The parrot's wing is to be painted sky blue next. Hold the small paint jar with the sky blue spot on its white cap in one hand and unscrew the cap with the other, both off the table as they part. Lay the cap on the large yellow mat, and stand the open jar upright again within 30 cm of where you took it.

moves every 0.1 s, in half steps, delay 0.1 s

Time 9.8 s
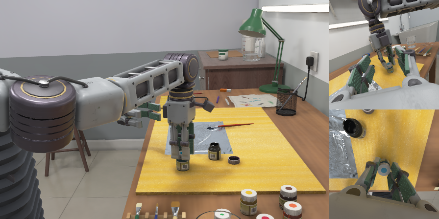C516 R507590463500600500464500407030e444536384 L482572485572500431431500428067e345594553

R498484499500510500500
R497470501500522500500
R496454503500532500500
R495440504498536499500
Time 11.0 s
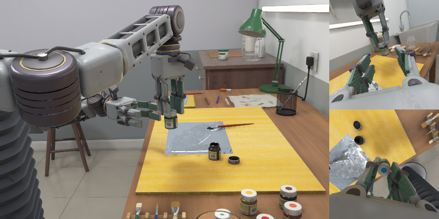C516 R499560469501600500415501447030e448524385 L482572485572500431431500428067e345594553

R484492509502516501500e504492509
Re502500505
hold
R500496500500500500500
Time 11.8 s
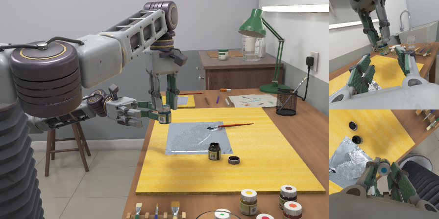C516 R496558472500600500409500458030e448522386 L482572485572500431431500428067e345594553

L514500482
L529504466
L539504457
L540502458
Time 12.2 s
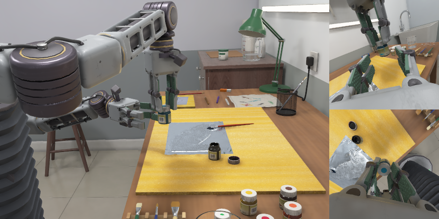C516 R496558472500600500409500458030e448522386 L485573482572500431431500428067e349594550

L536500462
L529498470
L521498477
L513496484
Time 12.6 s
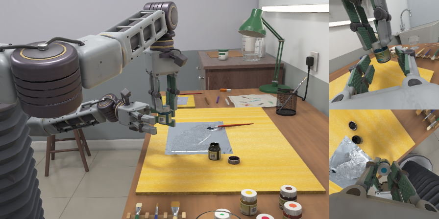C516 R496558472500600500409500458030e448522386 L493574474572500431431500428067e357593545

L506498492
hold
hold
L497496501500500500460
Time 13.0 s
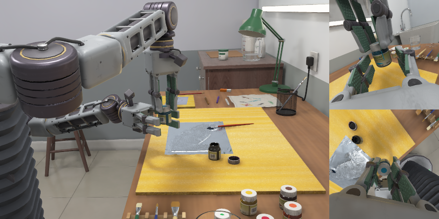C516 R496558472500600500409500458030e448522386 L495574471572500431431500428067e359593543

L497496501500500500460
L497496501500500500460
L497496501500500500469
hold
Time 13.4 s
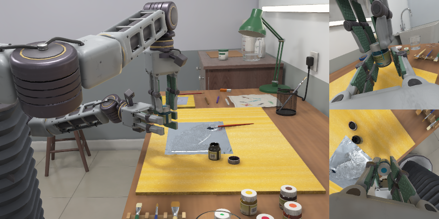C516 R496558472500600500409500458030e448522386 L495574471572500431431500428035e359593543

hold
R497496501500494500500
R497496501500470500500
R497496501500442500500
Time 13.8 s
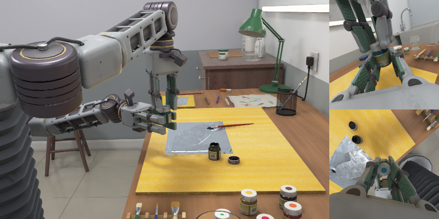C516 R496558472500600500410501457030e448522386 L495574471572500431431500428034e359593543

R497496501498424499500e502468496
R498496499500418500500e505446496
R496494498500416500500
R496496498500416500500
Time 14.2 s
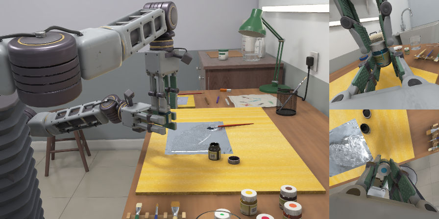C516 R496558472500600500440500420030e448516384 L495574471572500431431500428034e359593543

R497496501500416500500
R498496499499418502500
R498496499498418499500
R496496498500418500500
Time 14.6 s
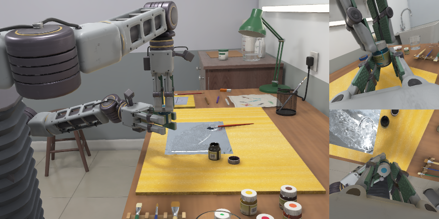C516 R496558472500600500497500400030e448514384 L495573471572500431431500428034e359593543

R496496498500416500500
R498496499500416500500
R498496499497418501500
R498496499497418501500
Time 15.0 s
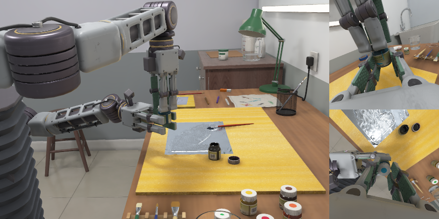C516 R496558472501600501555500416030e448514384 L495573471572501431431501428034e359593543

R496498498500418500500
R496498498500418500500
R496496498498418499500
R498496499497416501500
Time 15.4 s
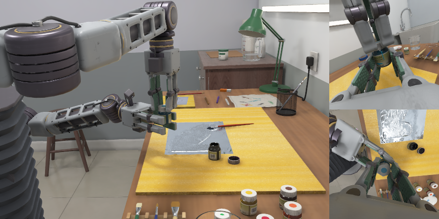C516 R496558472501600501592500461030e448514384 L495574471572501430430500428034e359593543

R498496499499416502500
R499496497500418500500
R499496497500418500500
R499496497498418499500
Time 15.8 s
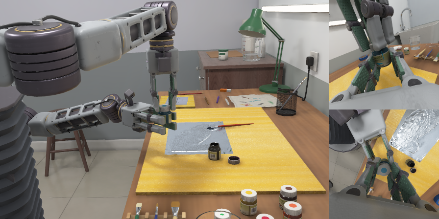C516 R496558472500600501598499521030e448513384 L495574471572501431431500428034e359593543

R498496499498418499500
R498496499498418499500
R499496497498418499500
R499496497500418500500
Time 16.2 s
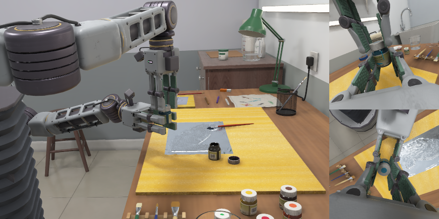C516 R495558472501600500569499572030e448513384 L495574471572501431431500428034e359593543

R499496497500416500500e503490506
R499496497498416499500
R498496499498418499500
R498496499498418499500
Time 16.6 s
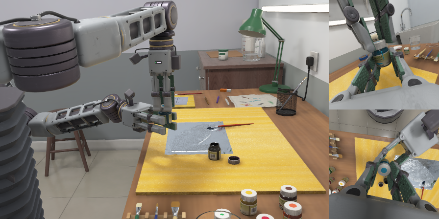C516 R495558472500600501515499599030e448512383 L495574471572501431431500428034e360593543

R498496499498418499500
R498496499500418500500
R500496500500422500500
R500496500498436499500
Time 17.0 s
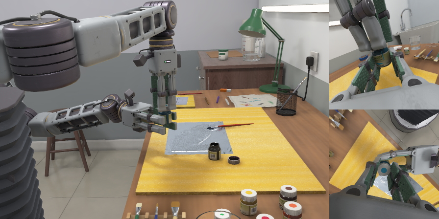C516 R495558472500600501457500590030e448511383 L495573471572501431431500428034e360593543

R498496499498464499500
hold
hold
R498498499500502500516
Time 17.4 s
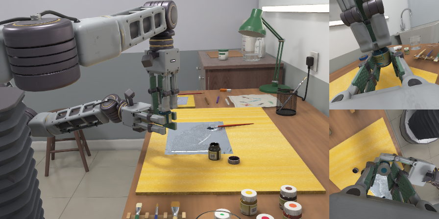C516 R495558472500600500432500573030e448511384 L495574471572501431431500428034e360593543

hold
hold
R497496501498500499500
R497496501498502499500
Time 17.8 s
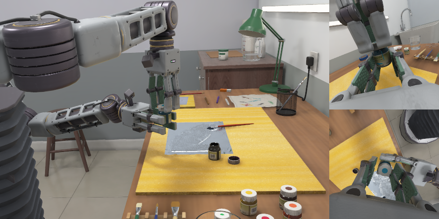C516 R496558472500600500432500574046e448512383 L495574471572500431431500428034e359593543

R497496501500524500500
R497496501500554500500
R497496501500574500500
R497498501500580500500
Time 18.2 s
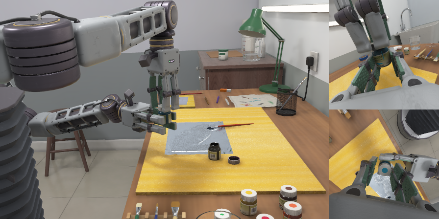C516 R496558472500600500447500585046e448511384 L495574471572500431431500428034e359593543

R497498501500582500500
R497496501500582500500
R497496501501582498500
R497498501499582497500
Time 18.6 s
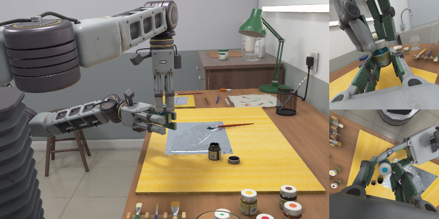C516 R496558472500600500496500600046e448512384 L495574471572500431431500428034e359593543

R497498501498582499500
R497498501500584500500
R497496501500584500500
R498496499500582500500
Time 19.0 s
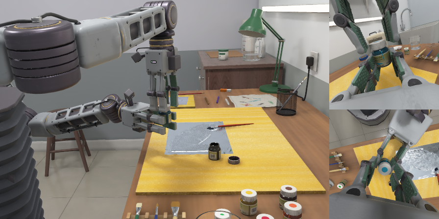C516 R496558472501600500560500580046e448512384 L495574471572500431431500428034e359593543

R497496501500582500500
R497498501501582498500
R497498501501582498500
R498496499500582500500
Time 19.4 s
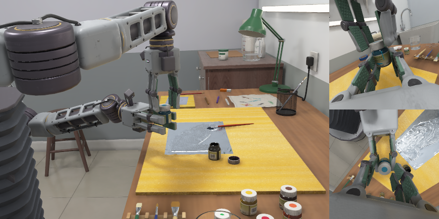C516 R495558472500600500595500532046e448513384 L495574471572500431431500428034e359593543

R497496501500584500500
R499496502500584500500
R497496501500582500500
R497496501500582500500e502494505
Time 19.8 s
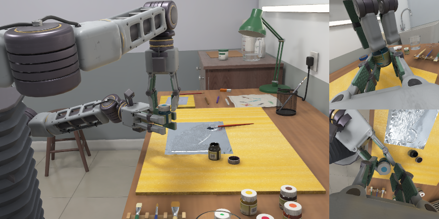C516 R496558472500600500596500472046e448514384 L495574471572500431431500428034e359593543

R497498501498582499500
R498496499499582497500
R497498501501582498500
R497496501500582500500
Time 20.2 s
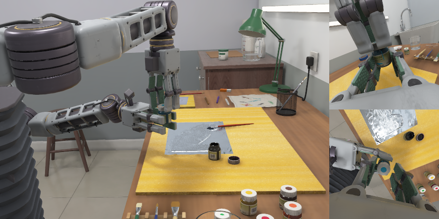C516 R496558472501600500564499423046e448513384 L495573471572500431431500428034e359593543

R497496501500580500500
R497496501500568500500
R498498499500538500500
R497498501500512500500
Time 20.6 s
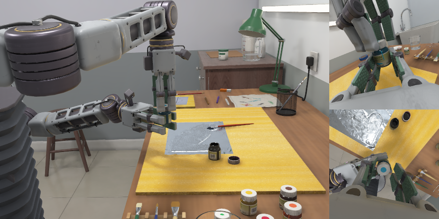C516 R496558472500600500513500401046e448513384 L495574471572500431431500428034e359593543

hold
R497496501500500500474
hold
hold
